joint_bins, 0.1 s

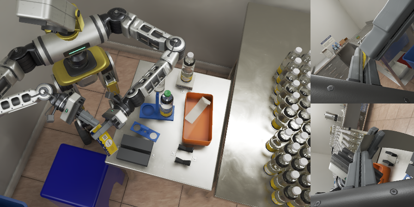R joints 106 53 -85 132 45 -52 -54, 474 -66 373, 82 51 -28, 9 -58 -81, 1. L joints 92 33 -88 100 -31 4 -107, 512 -83 356, 34 -94 0, -60 -22 -77, 2. Torso joints 480. Base. Camera 932 -62 1393, -38 20 -90, 47 88 0

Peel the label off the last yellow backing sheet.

124 134 126 127 122 145 116 0 128 128 128 128 128 128 128 1 128 128 128 128
